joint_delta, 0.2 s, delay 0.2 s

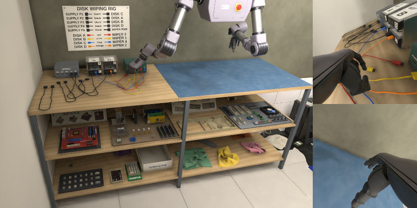R joints -27 6 134 -9 -73 24, 321 -322 188, 0 0 -100, 94 -34 0, 96, tips 15 -12 123, 26 105 124, 5 106 125, -16 106 122, -40 102 103. L joints -26 25 98 -14 -79 125, 243 525 50, 17 4 -98, 31 -95 2, 5, tips 15 -32 108, 22 -61 109, 5 -43 74, -11 -40 66, -27 -38 59. Torso joints 664. Base. Camera -1477 821 736, 85 -24 -47, -25 -97 3

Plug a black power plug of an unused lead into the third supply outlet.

R500499500499500499500 L500501500501500500499t500500500i500499500m500500499r500500500l500500500 B500601502
